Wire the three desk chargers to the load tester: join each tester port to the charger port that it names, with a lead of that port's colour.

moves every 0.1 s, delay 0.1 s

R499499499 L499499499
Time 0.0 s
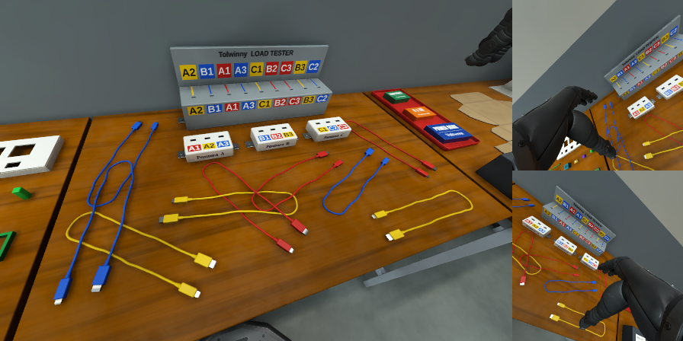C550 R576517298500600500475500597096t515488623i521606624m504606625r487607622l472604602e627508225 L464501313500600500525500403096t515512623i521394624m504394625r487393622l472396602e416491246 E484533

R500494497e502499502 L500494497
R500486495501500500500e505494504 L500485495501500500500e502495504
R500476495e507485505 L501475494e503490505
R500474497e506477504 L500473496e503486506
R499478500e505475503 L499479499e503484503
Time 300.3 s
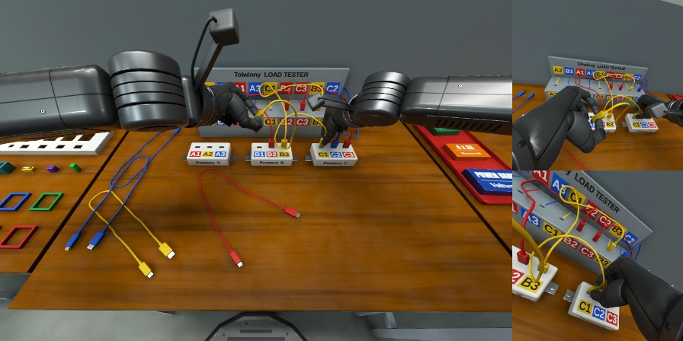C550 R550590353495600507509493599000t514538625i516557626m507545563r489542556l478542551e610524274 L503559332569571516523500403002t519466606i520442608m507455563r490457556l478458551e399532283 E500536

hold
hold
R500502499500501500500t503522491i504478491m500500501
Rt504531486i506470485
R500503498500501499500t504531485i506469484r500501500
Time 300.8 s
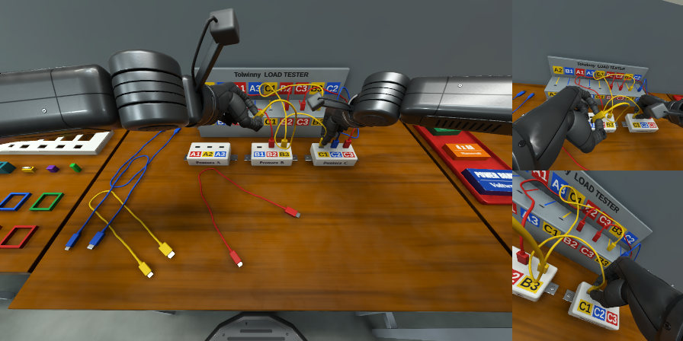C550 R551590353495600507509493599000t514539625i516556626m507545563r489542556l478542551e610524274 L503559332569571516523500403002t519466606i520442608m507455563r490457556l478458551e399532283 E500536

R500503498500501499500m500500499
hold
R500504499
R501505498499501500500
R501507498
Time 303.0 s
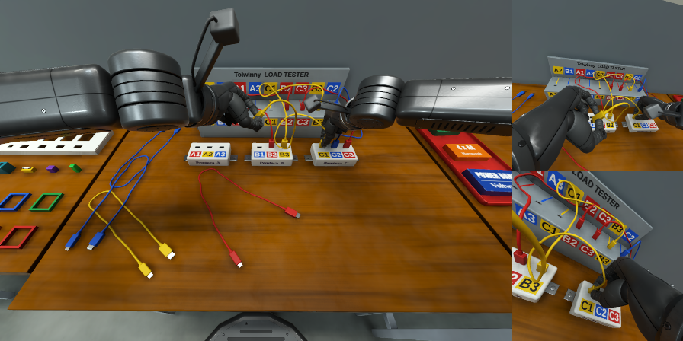C550 R550591352496600507513494599000t514539625i516557626m507545563r490543556l478542551e609523275 L503559332569571516523500403002t519466606i520442608m507455563r490457556l478458551e399532283 E500536

R500497499t503515495
hold
R500499499t502512496i502487495m500500501r500500501l500500501
R500500499t501502498i500497498m500500502r500498504l500500503
Rt501493499i499506499m500497508r500498508l501498504
Rt501491499i499508499m500499506r500499504l501498506
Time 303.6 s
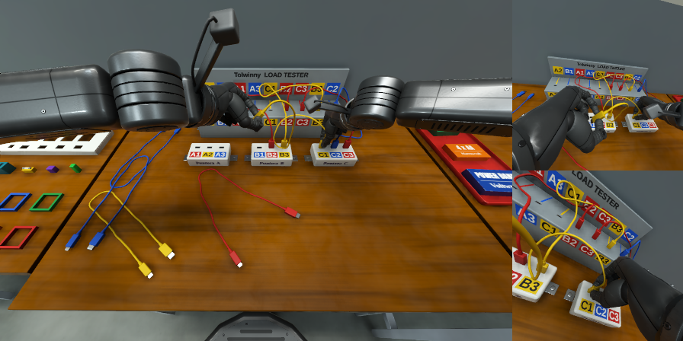C550 R551591352496600507513494599000t514537625i516558626m507545564r490542559l478542553e609524275 L503559332569571516523500403002t519466606i520442608m507455563r490457556l478458551e399532283 E500536

Rt501490500i499508500r500500503l501498505 Lt502491497
Rt500495500i499504500m500500502r500500504
R500495499m500500502
R500488499r500500505l500500501 L501500499
R500477499m500500502r500499504 L502501499500499500500
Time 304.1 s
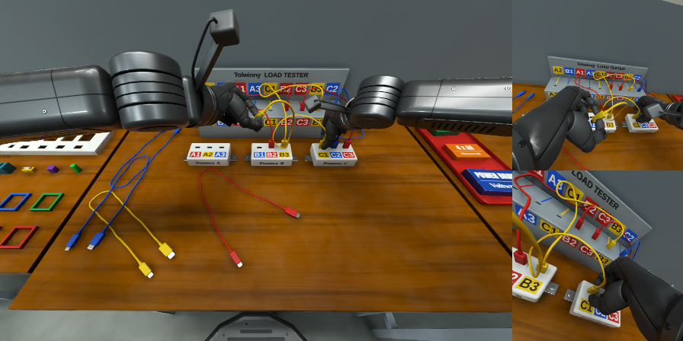C550 R551590352496600507513494599011t515528624i515565625m507543571r490541566l479539559e609523275 L503559332569571516523500403002t519466607i520443608m507455563r490457556l478458551e399532283 E500536

R500469499m499500502r500499501e498486494 L503501499501498500500
R499458499m499500502r500500499 L503501499
R499450499500501500500m500500502r500500498 L503501499500498500500
R497447495498503502500 L503501500500498500500e506497503
R494451490494507504500i500499500 L503501500500497500500e506496503
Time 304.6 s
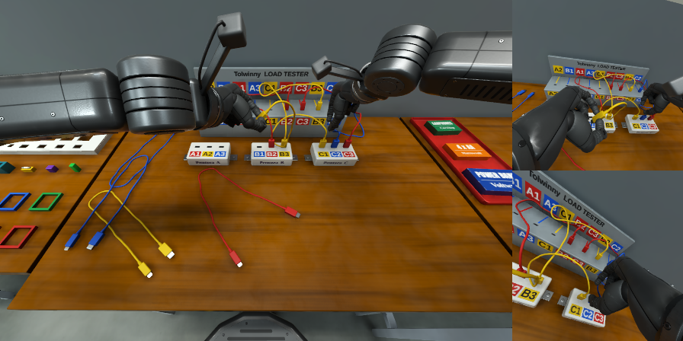C550 R551573352495600507514494599011t515528624i515565625m506543574r490540567l478539559e608517271 L505560332569570518525500403002t520466607i520443608m507455563r490457556l478458551e400532284 E500536

R491464486491511506500 L504501500500497500500
R489478484489514507500 L504501500500497500500
R489490482488515507500e488490503 L504502500500497500500
R488494482487515508500e488490503 L505502500500497500500
R489495481487515508500 L505502500500497500500
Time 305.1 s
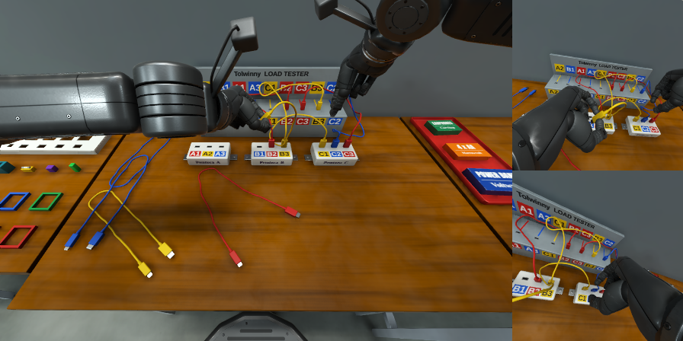C550 R546560345485599493533512594011t515528624i515565625m507543574r490540567l478539559e604510270 L507561332568571521530500405002t520466607i520443608m507455563r490457556l478458551e404530286 E500536

R489495481487515508500 L505502500501497500500
R489495481488515508500 L505503500500497500500
R489494482488515508500 L506503500500497500500
R489494481487515508500 L505502500500497500500
R489494481487515507500 L504502499500497500500
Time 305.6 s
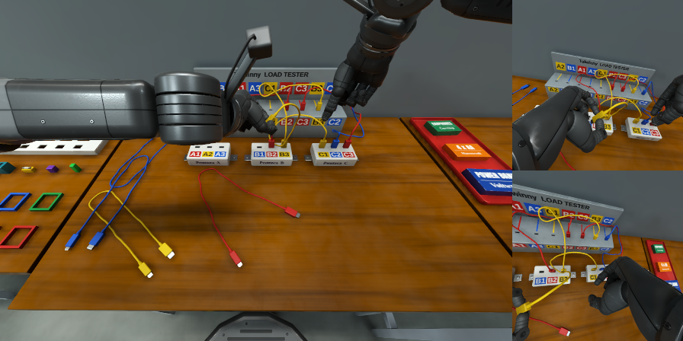C550 R540558336468592479551535578011t515528624i515565625m507543574r490540567l478539559e601507271 L510563333566571525535500406002t520466607i520443608m507455563r490457556l478458551e408530288 E500536

R489495481487515507500 L504502499500497500500
R489495481488515508500 L503502500500497500500
R489495481488515508500 L503501500
R489495480488515508500 L503501500501498500500
R488496481487515508500e499499500 L503500500501498500500
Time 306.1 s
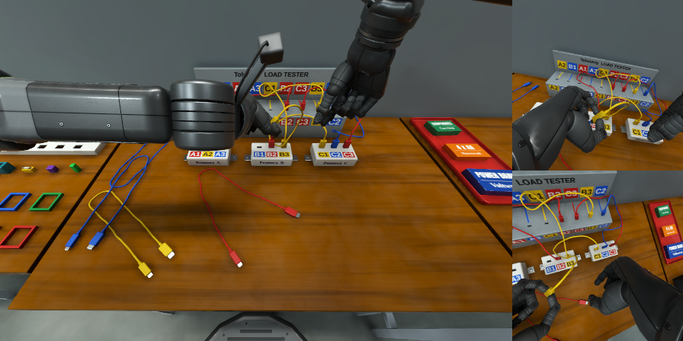C550 R534555327450582472562556554011t515528624i515565625m507543574r490540567l478539559e600507272 L511564334565571527538500408002t520466607i520443608m507455563r490457556l478458551e411531290 E500536

R487497483487515508500e498499501 L503501500500498500500
R482501493490512507500
R476506505493508505500 L502500499500499500500
R474509513496505502500 L501500499
R478509515 L501500500500499500500
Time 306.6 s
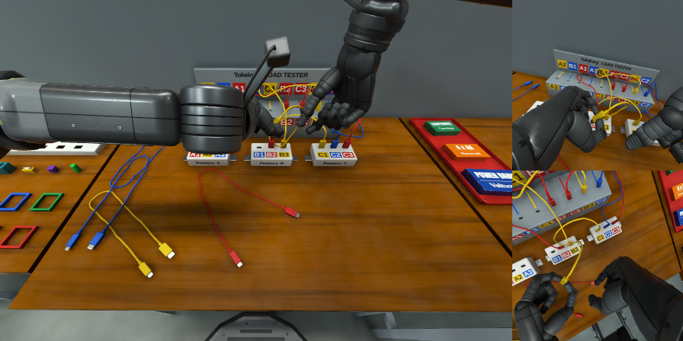C550 R525556324436571470564570531011t515528624i515565625m507543574r490540567l478539559e597507274 L513565334564571529541500409002t520466607i520443608m507455563r490457556l478458551e413531291 E500536

R486505510 L501499500500499500500
R494502504
L501498498
R500499499 L500499498
Lt501491495
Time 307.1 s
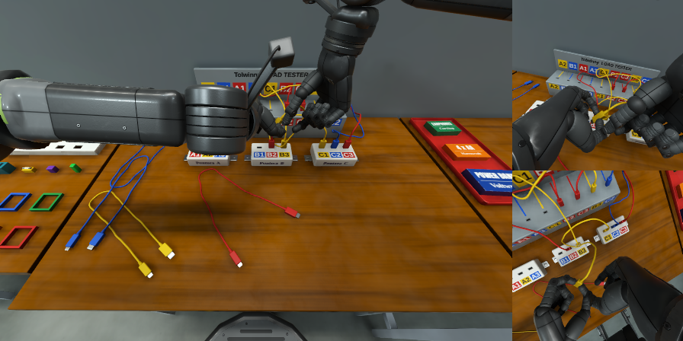C550 R520558328436571471564571530011t515528624i515565625m507543574r490540567l478539559e591508278 L513565334564571530542500409002t520466607i520443608m507455563r490457556l478458551e415531292 E500536

hold
hold
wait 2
R497501505498498502500
R493503512497497503500t501504499i501496499m500500499r500500499 Lt500492496i500508495
R490505515496497503500t500501500i500499500m500501500 Lt500493497
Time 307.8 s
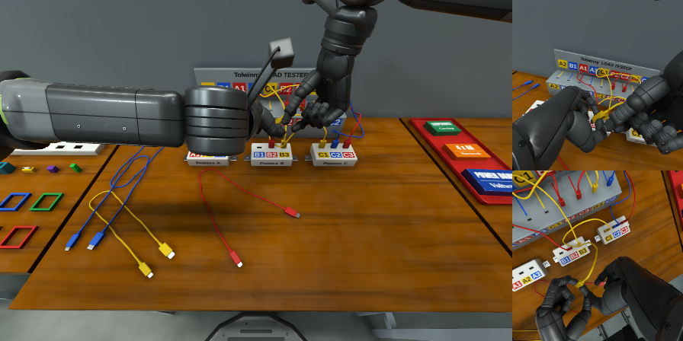C550 R520558329435570469563572530010t515528624i515565625m507543574r490540566l478539559e591509279 L513565334564571530542500409002t520466607i520443608m507455563r490457556l478458551e415531292 E500536

R490504513t500501500i500498500 Li501507496
R491502509499499501500t500505499i500495499m500500499r500501498l501500499 Lt500494497
R492501507t500500501i500500501m499500500r500500501l501500500 Li501506496
R495500503t500501500i500499500r500500501
R498500501t500498501i500503501m500500501l500500501
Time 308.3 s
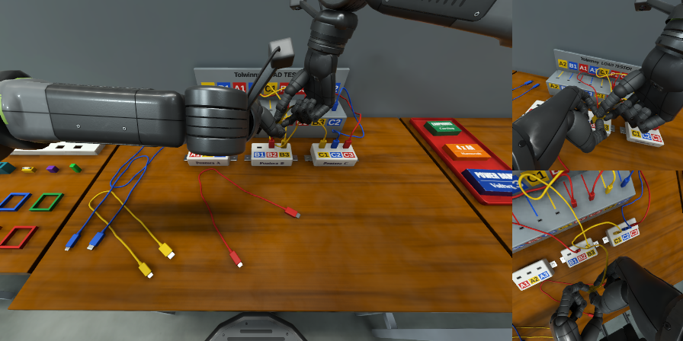C550 R516560334435567465561574529006t515532624i516561625m506544573r490540566l479539559e585512284 L513565334564571530542500409003t520466607i518443607m507455563r490457556l478458551e415531292 E500536

hold
Rt500503500i500496500 Li501506497
Rt500505500
Ri500494500
Rt500504500i501495500
Rt500504500i501495500
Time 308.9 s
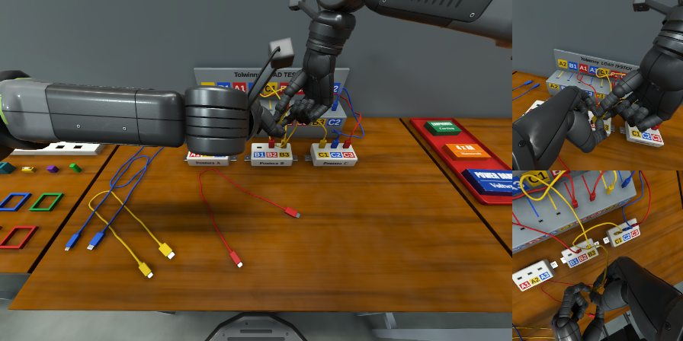C550 R515560335435567465561574529001t515535624i516558626m507544574r490540566l479539560e584513284 L513565334564571530542500409003t520466607i518443607m507455563r490457556l478458551e415531292 E500536

Rt500501499i501497499
Rt500507498i501492497m500500499r500500499l500500499
Rt501512496i502487495m500500497r500500497l501500497
Rt501514496i502486495 Lt500497499i501503499
Rm500500497r500500497 Lt500499500i500501500
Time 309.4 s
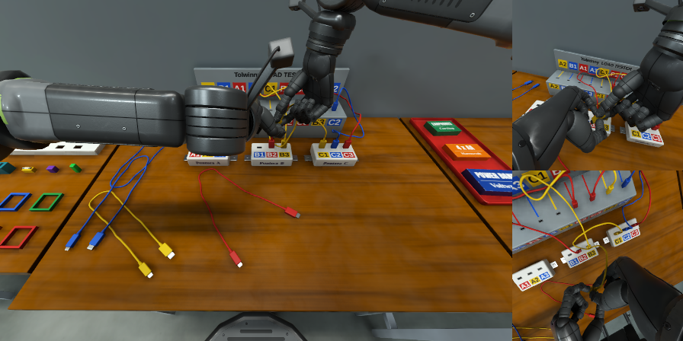C550 R515560335435567465561574529000t515536624i516555625m507544572r490540564l479539558e584513284 L513565334564571530542500409003t519466607i518443607m507455563r490457556l478458551e415531292 E500536

Rm500500497r500500497l501500498 Lt500501500i500499500
Rm500500497l500500498 Lt500502500i499498500
Rm500500497r500500497l500500498 Lt500503500i500497500
Rm500500497r500500497l500500498 Lt500503500
Lt499507500i499492500m500501504r500502503l500501501
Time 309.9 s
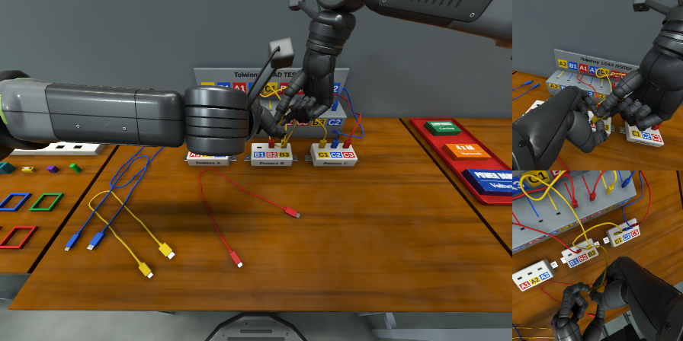C550 R515560335435567465561574529000t515537624i516555626m507544568r490540560l479539555e584513284 L513565334564571530542500409007t519469607i518440608m507455563r490457556l478458551e415531292 E500536

Rm500500497r500501497l500501498 Lt498505500m500500506r500501503l501502505
Lm500500506r500502507l500501504
Rm500500497l500501498 Lm500500506r500500504l500501503
L497497498i500499500m500501505r500501502l500500502
Rm500501498r500501499l500501499 L491494495m500501504r500500502
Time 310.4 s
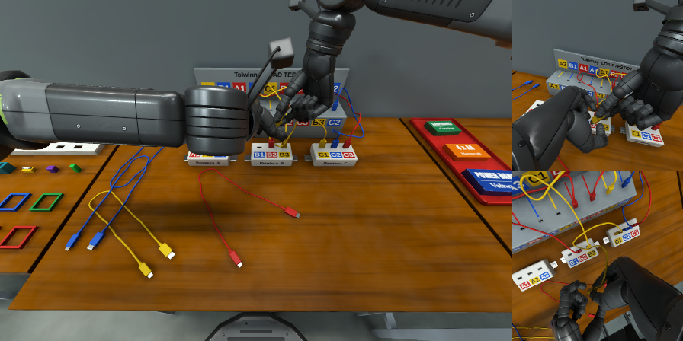C550 R515560335435567465561574529000t515537624i516555626m507544564r490541557l478541552e584513284 L513565334564571530542500409016t518475607i517432608m507456571r490459562l478460556e415531292 E500536

L485492492l500500502
L481495490r500500502
Rr499502499 L482500490r500500502l500500502e483499491
Re497498500 L484503492
L489503494l501500501
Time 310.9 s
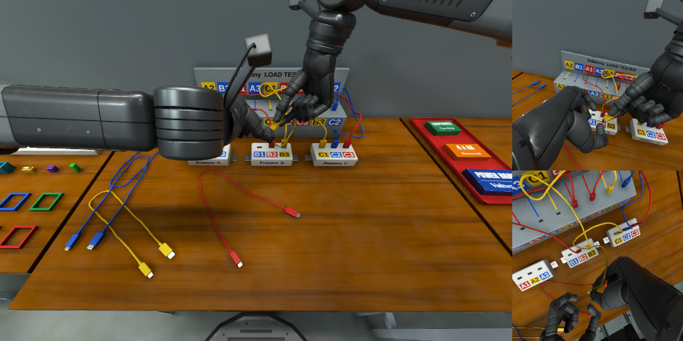C550 R515560335435567465561574529000t515537624i516555626m507545563r490542556l478541551e585512284 L506564331564571530542500409015t517475607i517432608m507456574r490459565l478460558e408530288 E500536

L494501496r500501501
hold
Ll500501501
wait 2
R499492504503497498500 L497498500500501500500
R499485511506493497500 L493498500500502500500
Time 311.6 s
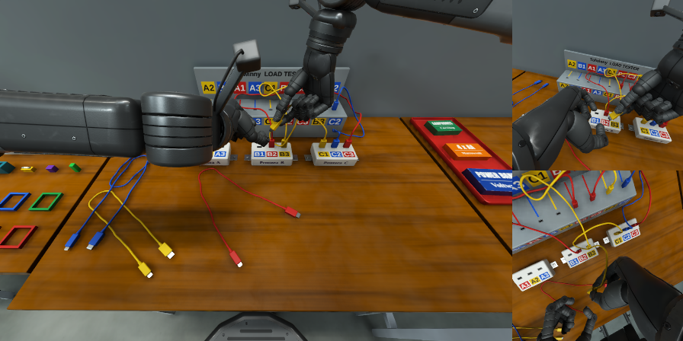C550 R515560335435567465561574529000t515537624i516555626m507545563r490543556l478541551e584511284 L504565330564571530542500409016t517475607i517432608m507456574r490460566l478461560e405530287 E500536

R498476518510489496500 L490497500500503500500
R497472522512486495500 L488497499500503500500
R497468524513485494500 L488497500500503500500
R498468525513485493500 L487497500500504500500
R498469525513485493500 L485497500500504500500
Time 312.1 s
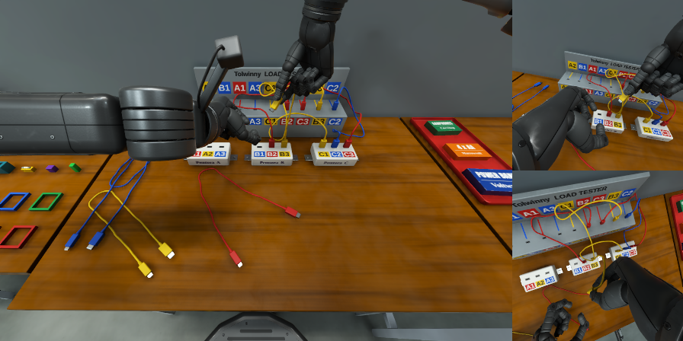C550 R515550343446577465558564550000t515537624i516555626m507545563r490543556l478541551e575509285 L500564330565571527538500407016t517475607i517432608m507456574r490460566l478461560e400531283 E500536

R497470525514484494500 L483496500500505500500
R497474525514484494500e470496501 L482496500500505500500
R498478525514485494500e472497500 L481496500500506500500
R499483525514485493500 L481496500500506500500
R499487525514485494500 L480496501500506500500
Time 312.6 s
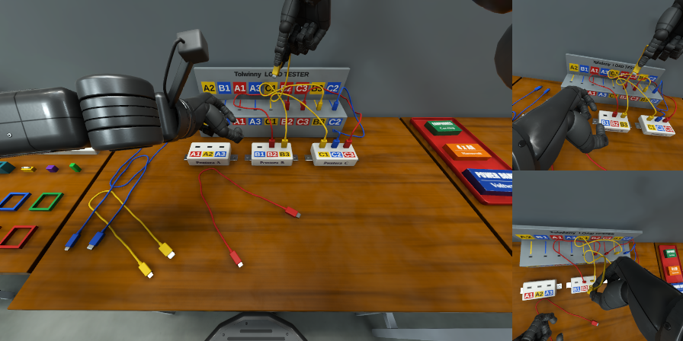C550 R515538356463588471548545576000t515537624i516555626m507545563r490543556l478541551e561506286 L492563330567571522530500405016t517475607i517432608m507456574r490460566l478461560e391534277 E500536

R499492524514484494500 L481495501500506500500
R499495525514484494500 L480495501501506500500e484503481
R499496524514485494500 L481495500501506500500
R499496524514485494500 L481495500500506500500
R499497524514485494500 L482496500500506500500
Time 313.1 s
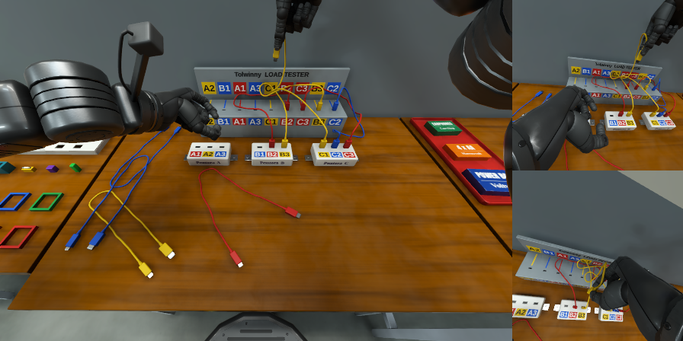C550 R514535369479596484529521593000t515537624i516555626m507545563r490543556l478541551e554508287 L482561331569571515521501402016t517475607i517432608m507456574r490460566l478461560e382536267 E500536

R499501524514485494500 L482496501500506500500
R499516522512486494500 L484497501500505500500
R501533518511488495500 L485496501500504500500
R501550511507492497500e527511507 L487496500500504500500
R502557505504496499500e526512505 L488496500500504500500
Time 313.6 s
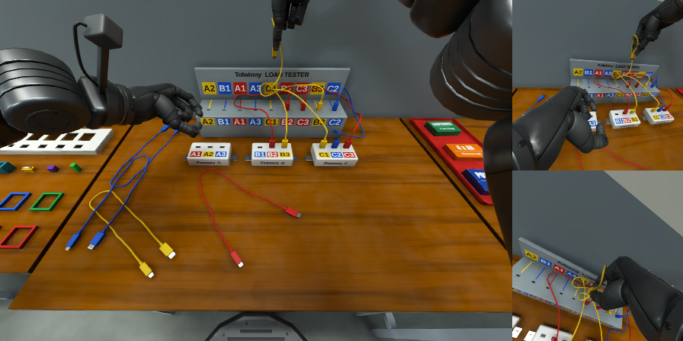C550 R514540381491600501507500600000t515537624i516555626m507545563r490543556l478541551e556512290 L474560331570570509512500401016t517475607i517432608m507456574r490460566l478461560e377539261 E500536

R501559500e518515507 L490497499500503500500
R500555499e514517507 L492498499500503500500e497500495
R501542499e507513506 L493497500
R501530498 L494497499500502501500
R502517498 L496499499
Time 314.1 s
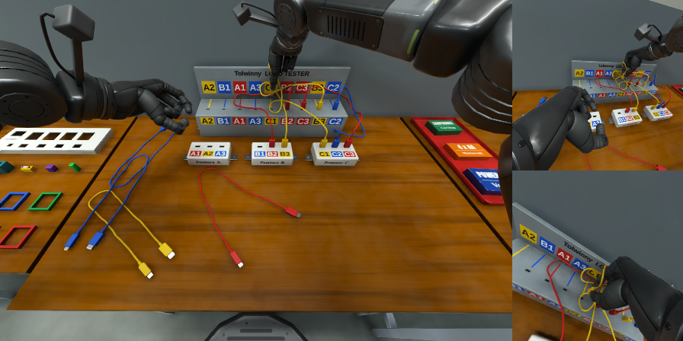C550 R514566383492600504503496600000t515537624i516555626m507545563r490543556l478541551e565518292 L468559331571570505507500400016t517475607i517432608m507456574r490460566l478461560e374539256 E500536

R501507499
R501501499
hold
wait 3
L503499499
hold
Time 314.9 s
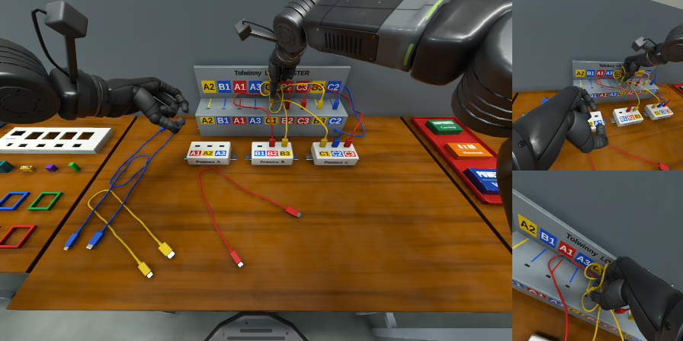C550 R514570382492600504504496600000t515537624i516555626m507545563r490543556l478541551e566519292 L467558331570571504506500400016t517475607i517432608m507456574r490460566l478461560e374539256 E500536

hold
hold
R504499498500503500500
R507501498501506500500
R507506498e505505502
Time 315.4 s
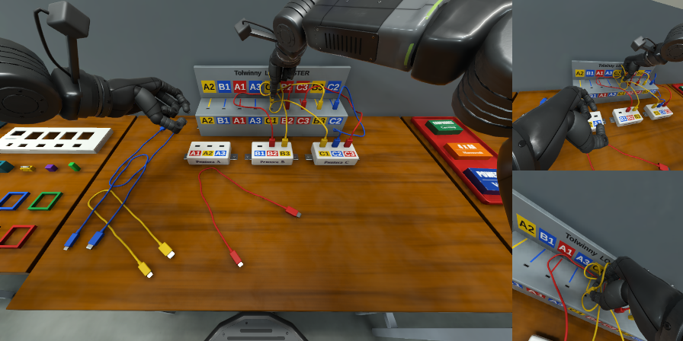C550 R515570382492600504506496600000t515537624i516555626m507545563r490543556l478541551e566519292 L468558331570571504506500400016t517475607i517432608m507456574r490460566l478461560e374539256 E500536

R504510498e504510504
R499511499500501500500e501512504
R496508499e495506503 L501499499
R492504499
R493500499
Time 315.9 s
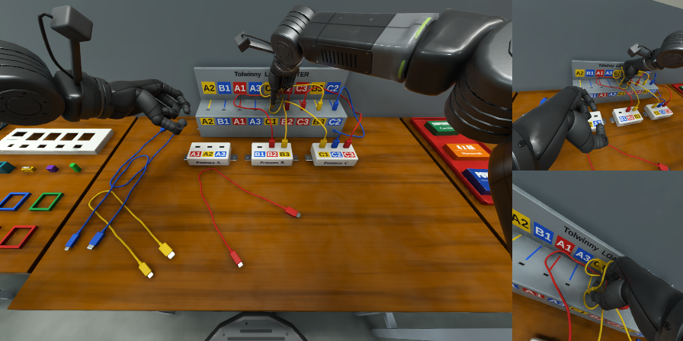C550 R515575382492600505510496599000t515537624i516555626m507545563r490543556l478541551e567522293 L468559332570571504506500400016t517475607i517432608m507456574r490460566l478461560e374539256 E500536

R498498499
R505499499
R507501499
R504502499
R501503498
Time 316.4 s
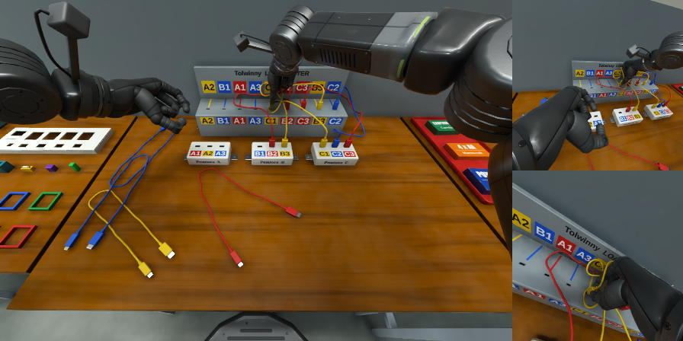C550 R515576382492600505510495599000t515537624i516555626m507545563r490543556l478541551e566522293 L468558331570571504506500400016t517475607i517432608m507456574r490460566l478461560e374539256 E500536

R501504499
R501504499
hold
hold
R501503499500501500500t503519493i504480492m500500501
Rt503525489i505474487
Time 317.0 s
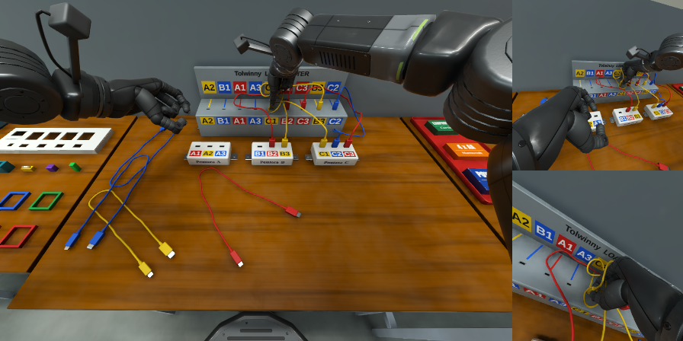C550 R515576383492600506510495599000t515537624i516555626m507545563r490543556l478541551e567522294 L468558332570571504506500400016t517475607i517432608m507456574r490460566l478461560e374539256 E500536

R501503499500501500500t503526489i505474487
R501503499499501500500i505474487m500500499
hold
R501504498
R501505498500501500500
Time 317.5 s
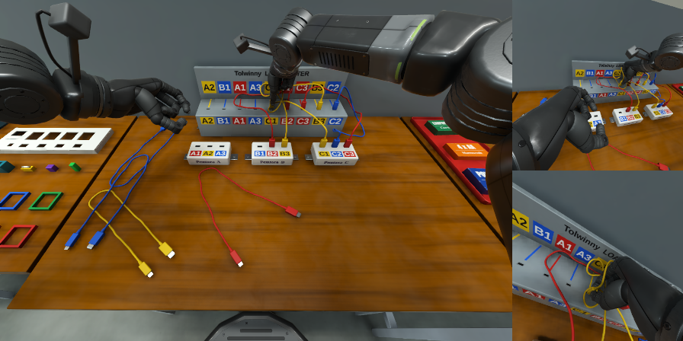C550 R515576383492600506511495599000t514537624i517555626m507545563r490543556l478541551e566522294 L468558332570571504506500400016t517475607i517432608m507456574r490460566l478461560e374539256 E500536

R501507498
R501510498500502500500
R501512498499502500500
R501515498499502500500
R501517499
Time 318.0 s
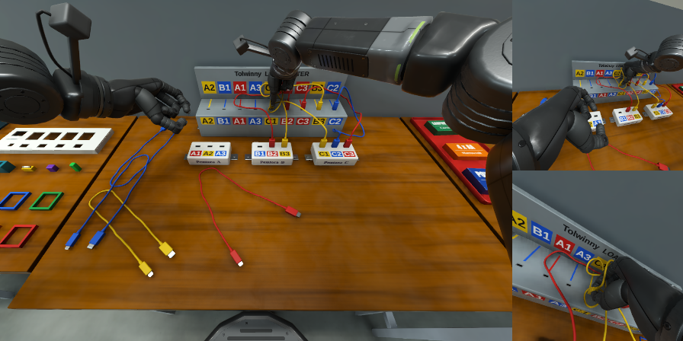C550 R515577383492599507513494599000t513538624i517555626m507545562r490543556l478541551e566522294 L468558332570571504506500400016t517475607i517432608m507456574r490460566l478461560e374539257 E500536

hold
hold
hold
hold
hold
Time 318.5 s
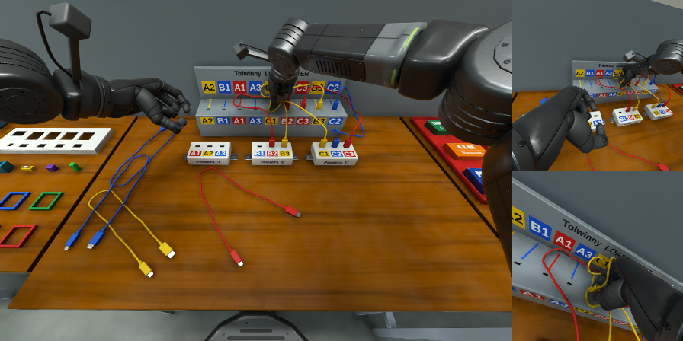C550 R515579383492599507515495599000t511538624i517554625m507545562r490543556l478541551e566523294 L468558332570571504506500400016t517475607i517432608m507456574r490460566l478461560e374539257 E500536

R501503498t507522491i504477489
R501499498t506520493i503479491
R501495499500500500500t506519493i503481491
R501491499t506518494i503481492
R501485498501497500500t505517494i502482493
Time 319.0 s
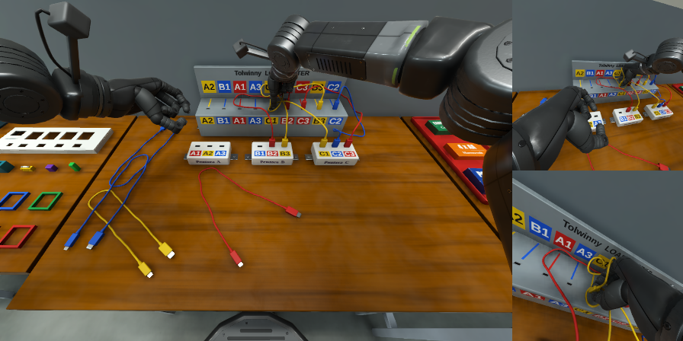C550 R515579382492600506515495599000t511537624i518554625m507545562r490543556l478541551e566523294 L468558331570571504506500400016t517475607i517432608m507456574r490460566l478461560e374539256 E500536

R501480498500494500500
R501481498500492500500i501484493
R501484499499493500500i502483493
R500489499
R500494499500498500500t507516495i503484494
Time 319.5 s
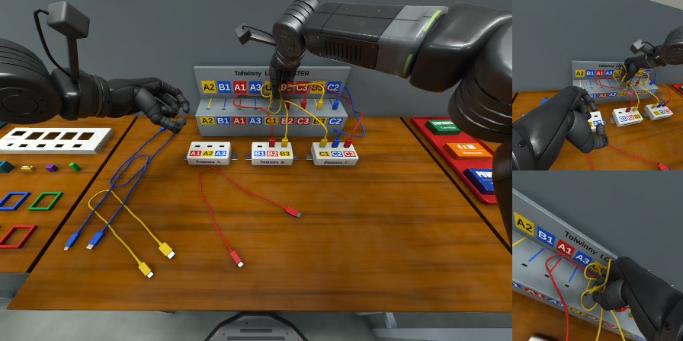C550 R515571382492600505505495600000t509537624i516554626m507545562r490543556l478541551e568521293 L468558331570571504506500400016t517475607i517432608m507456574r490460566l478461560e374539256 E500536

hold
hold
hold
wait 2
R502500499
hold
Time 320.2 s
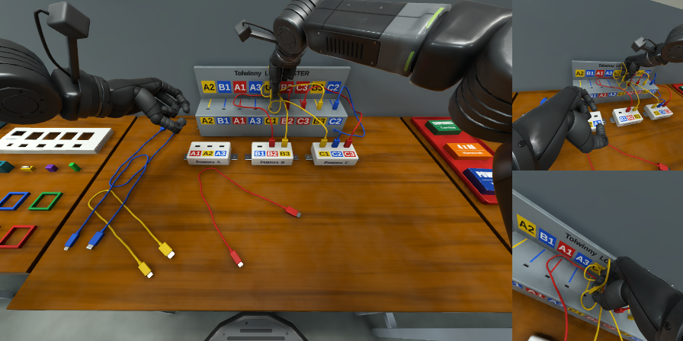C550 R515570382492600505504495600000t510537624i518553626m507545562r490543556l478541551e568521293 L468558331570571504506500400016t517475607i517432608m507456574r490460566l478461560e374539256 E500536

hold
hold
R501487498 L504500498500499500500
R501476498499501501500 L508500498501498500500
R501467494498504501500 L511500498501497500500
R501470489495508502500 L512500498501496500500
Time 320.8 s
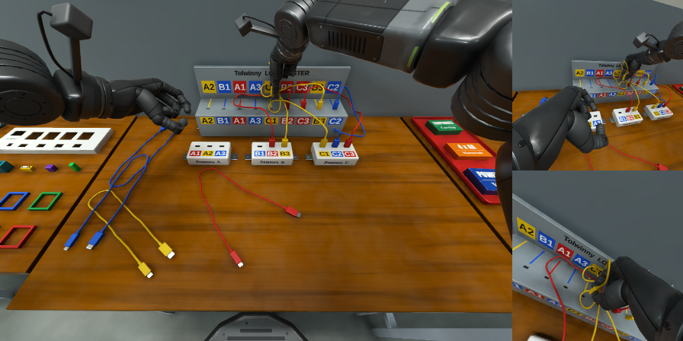C550 R515567382492600505505495600000t510537624i518553626m507545562r490543556l478541551e568520292 L469559331570571505507500400016t517475607i517432608m507456574r490460566l478461560e374539256 E500536

R501479483493512503500 L513501498500495500500
R502490479491516504500 L515501497501495500500
R502498477490517504500 L518501497501494500500
R501500477490518504500e495492496 L519501497501494500500
R501501477490517504500e495493497 L520501497501493500500
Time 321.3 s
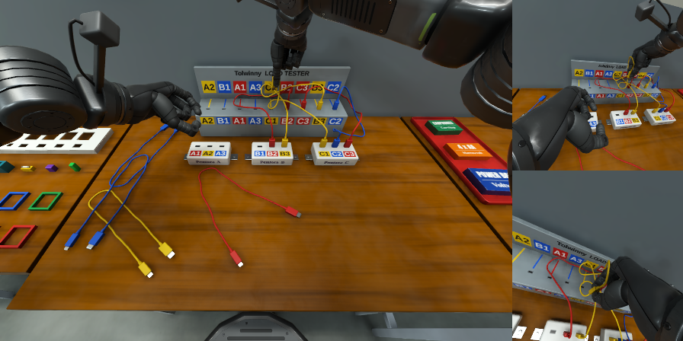C550 R515559375487599496525508597000t510537624i518553626m507545562r490543556l478541551e566515291 L475559331570571511515502401016t517475607i517432608m507456574r490460566l478461560e377538261 E500536

R501501477490517504500e496494497 L520501497501493500500
R502502477490517504500 L521502497501492501500
R502501477490518504500 L521501498501493501500
R502500477490518505500 L522501497501493501500
R502500477490517505500 L521502497501493500500e520493520
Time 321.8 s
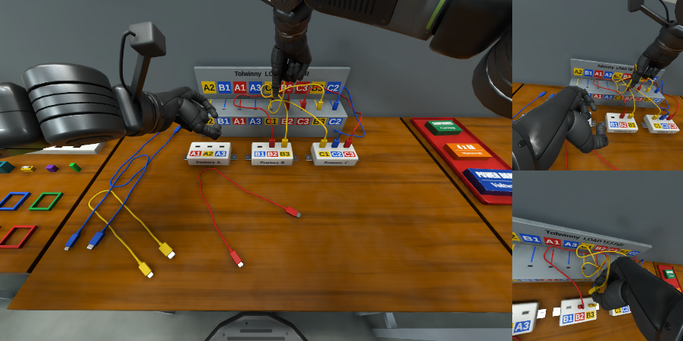C550 R515560364477596485550525583000t510537624i518553626m507545562r490543556l478541551e565512289 L484561330567571521526503404016t517475607i517432608m507456574r490460566l478461560e384535270 E500536

R502501476489517504500 L521502497501492500500e522490520
R502501476489517504500 L521502497501492500500
R502501476489518504500 L521502497501493500500
R502501477490518504500 L521502497501493500500
R502501477490517504500e506498498 L519502497501493501500
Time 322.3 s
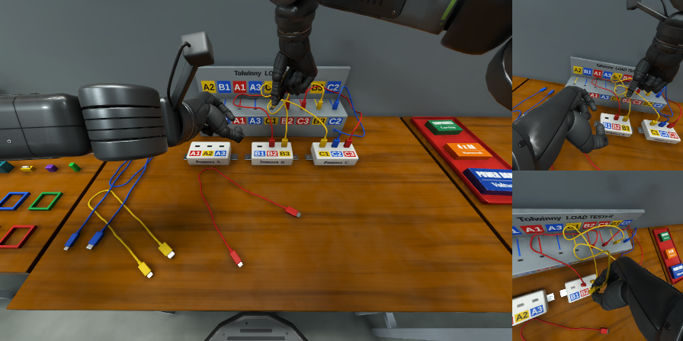C550 R514560353465591478568542560000t510537624i518553626m507545562r490543556l478541551e567511288 L493562330564570530538504407016t517475607i517432608m507456574r490460566l478461560e395531279 E500536

R501501476490517504500e506498498 L518501497501494501500
R502501476490517505500e509498498 L516500497501495500500
R502503476490517504500 L514502497501495500500
R502501477490517504500 L512501499501495500500
R501501478490516504500 L510501499
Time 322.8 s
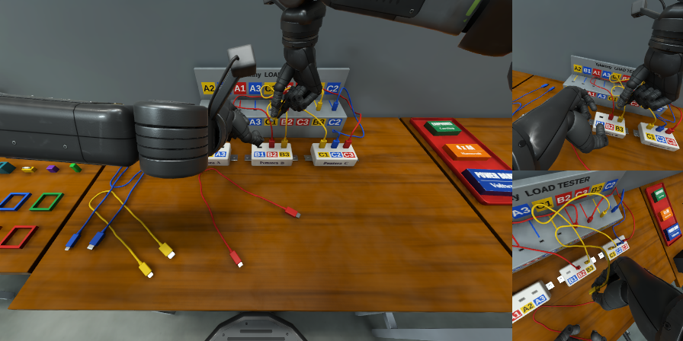C550 R514562342451584476578554531000t510537624i518553626m507545562r490543556l478541551e572510287 L501564329561570537546506412016t517475607i517432608m507456574r490460566l478461560e406529286 E500536

R501500481492514504500 L508500499500497500500
R500500484493511503500 L508499498
R500500489496507502500 L505499498500498500500
R500500494
L500499499
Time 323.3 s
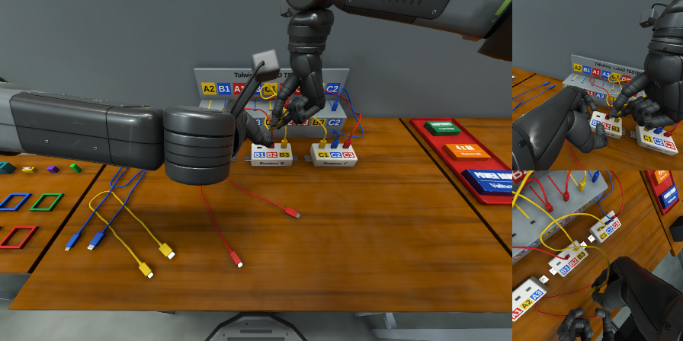C550 R514562334442578477579561506000t510537624i518553626m507545562r490543556l478541551e576511286 L505564329559570540550506414016t517475607i517432608m507456574r490460566l478461560e412529290 E500536

hold
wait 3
L499499499
hold
hold
hold
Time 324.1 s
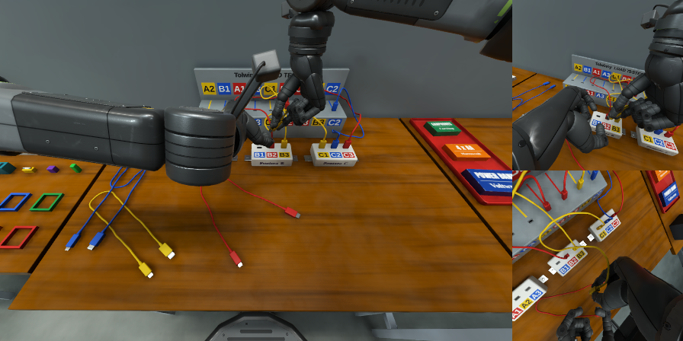C550 R514563334442578477579561506000t510537624i518553626m507545562r490543556l478541551e577511286 L505564329559570540551506414016t517475607i517432608m507456574r490460566l478461560e412529290 E500536

L508497503501500502500
Ri501485494 L515495507502500504500
Rt506515496i501486494 L519497510502500504500
L516501509501500503500
L512505507
L509505505e510501504
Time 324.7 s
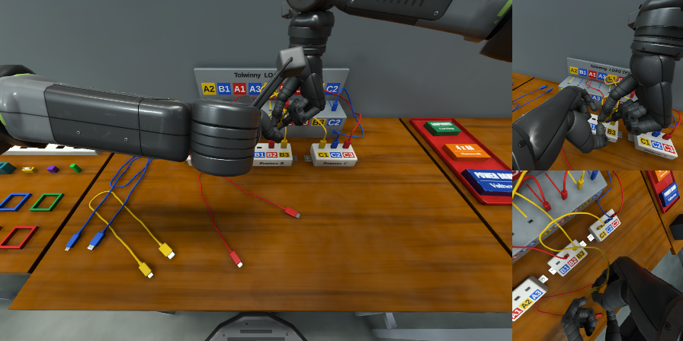C550 R514563334442578477579561506000t509536624i517553626m507545562r490543556l478541551e577511286 L510564333556572541550510414016t517475607i517432608m507456574r490460566l478461560e418528292 E500536

Rt507515496i502486495 L506503503
hold
hold
Lt500497500i500503500
Lt500494500i500505500
